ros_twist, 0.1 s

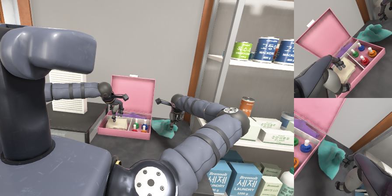R 678 -343 95, 5 0 -100, 98 -19 5, 52, tips 15 13 124, 24 80 125, 7 81 125, -10 40 66, -21 39 60. L 640 -23 125, 6 -1 -100, -97 23 -6, 49, tips 15 -15 124, 24 -79 125, 6 -79 125, -10 -40 66, -22 -39 60. Base. Camera -184 -211 545, 94 3 -33, 7 -99 9

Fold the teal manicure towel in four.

right_twist: {linear: {x: 0.034, y: 0.003, z: -0.054}, angular: {x: -0.04, y: -0.05, z: -0.26}}
right_gripper: {position: 0.052}
right_thumb: {thumb_x: 0.000, thumb_y: 0.000, thumb_z: 0.000}
right_index: {index_x: 0.000, index_y: 0.000, index_z: 0.000}
right_middle: {middle_x: 0.000, middle_y: 0.000, middle_z: 0.000}
right_ring: {ring_x: 0.000, ring_y: 0.000, ring_z: 0.000}
right_little: {little_x: 0.000, little_y: 0.000, little_z: 0.000}
left_twist: {linear: {x: -0.087, y: -0.019, z: 0.028}, angular: {x: 0.00, y: 0.01, z: -0.61}}
left_gripper: {position: 0.049}
left_thumb: {thumb_x: 0.000, thumb_y: 0.000, thumb_z: 0.000}
left_index: {index_x: 0.000, index_y: 0.000, index_z: 0.000}
left_middle: {middle_x: 0.000, middle_y: 0.000, middle_z: 0.000}
left_ring: {ring_x: 0.000, ring_y: 0.000, ring_z: 0.000}
left_little: {little_x: 0.000, little_y: 0.000, little_z: 0.000}
cmd_vel: {linear: {x: 0.000, y: 0.000}, angular: {z: 0.00}}
